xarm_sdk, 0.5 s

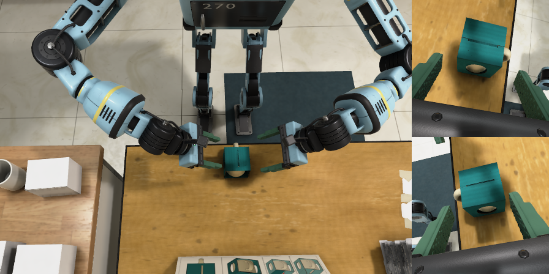R 499 -59 916, -4 70 -71, 100 4 -1, 69. L 495 80 900, 3 -71 -71, -100 -4 0, 90. Base. Camera 795 -75 1819, -35 -1 -93, -1 100 -1
right.set_servo_cartesian([499.2, -59.5, 915.7, -179.4, -44.4, 92.1])
right.set_gripper_position(535)
left.set_servo_cartesian([495.3, 80.3, 900.0, 180.0, -45.1, -87.7])
left.set_gripper_position(694)
base.move(0.0, 0.0, 0.0)

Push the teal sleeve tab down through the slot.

right.set_servo_cartesian([501.3, -99.2, 934.3, -179.4, -49.8, 92.7])
right.set_gripper_position(694)
left.set_servo_cartesian([494.0, 121.3, 919.0, 179.7, -49.7, -87.0])
base.move(0.0, 0.1, 0.0)
